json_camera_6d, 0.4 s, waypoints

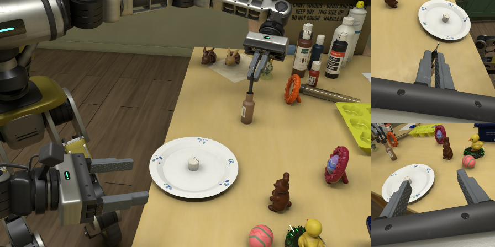R -90 97 548, 88 -2 47, 41 54 -74, 75. L 180 -127 857, -40 87 -27, -87 -28 39, 8. Camera 541, 0 -81 -59
{"right": {"position": [-0.090, 0.097, 0.548], "rotation": [0.236, -0.844, -0.482, 0.406, 0.536, -0.740], "gripper": 0.075}, "left": {"position": [0.180, -0.127, 0.857], "rotation": [-0.268, -0.394, -0.879, -0.875, -0.283, 0.394], "gripper": 0.008}}

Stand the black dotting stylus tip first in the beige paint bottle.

{"right": {"position": [-0.089, 0.097, 0.548], "rotation": [0.235, -0.845, -0.480, 0.406, 0.535, -0.741], "gripper": 0.075}, "left": {"position": [0.180, -0.104, 0.873], "rotation": [-0.268, -0.393, -0.879, -0.875, -0.282, 0.393], "gripper": 0.000}}
